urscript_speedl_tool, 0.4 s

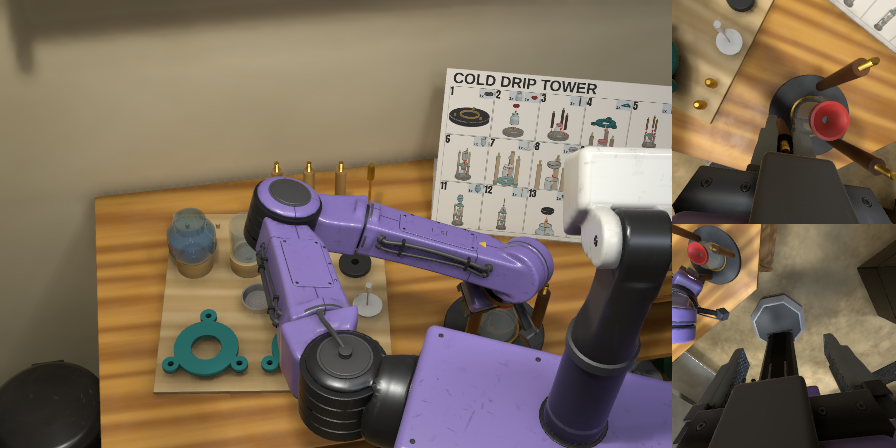R 444 969 778, 0 100 0, 96 0 -28, 94. L 246 1242 959, -14 91 40, 95 0 32, 19. Base. Camera 1377, 2 74 67, 100 -2 0

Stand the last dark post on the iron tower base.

speedl(in_tool([0.000, 0.000, 0.000, 0.00, 0.00, 0.00]), a=5) # right
rq_move(0) # right
speedl(in_tool([-0.004, 0.000, 0.007, -0.01, 0.01, -0.01]), a=5) # left
rq_move(230) # left
set_base([0.000, 0.000, 0.000])
